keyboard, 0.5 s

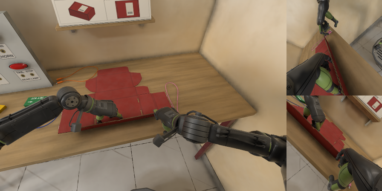R 73 506 291, -5 99 12, -42 -13 90, 34, tips 15 13 110, 15 80 111, 6 43 74, -10 40 66, -21 39 59. L -147 530 330, -2 99 12, -98 1 -21, 57, tips 12 3 124, 14 -94 125, 6 -44 74, -10 -40 66, -22 -39 60. Base. Camera 546, 0 73 68, 100 0 0

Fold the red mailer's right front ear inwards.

R> a1 L> z7 thumb 2 -2 0 index 1 -1 0
